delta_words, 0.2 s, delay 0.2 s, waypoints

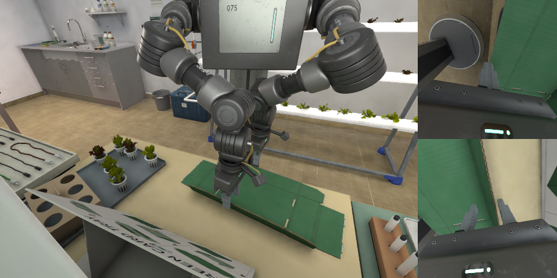R 46 473 392, 0 100 0, -55 0 -84, 46. L 164 508 595, -1 100 -2, -55 -2 -83, 0. Base. Camera 533, -2 55 83, 100 4 0

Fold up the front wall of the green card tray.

R right 4 down 36 away 6 tipaway 0 L right 20 down 10 away 6 tipaway 1 B500500500
